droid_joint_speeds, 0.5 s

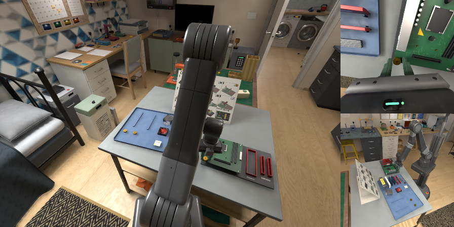R joints 23 43 113 0 24 164, 366 -201 50, 0 0 -100, -12 -99 0, 28. Torso joints 474. Base. Camera -84 -4 744, 76 -2 -65, -3 -100 0

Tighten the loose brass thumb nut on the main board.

[0.00, 0.01, 0.00, -0.02, 0.00, -2.11, 0.74, 0.000, 0.000, 0.000, 0.000]
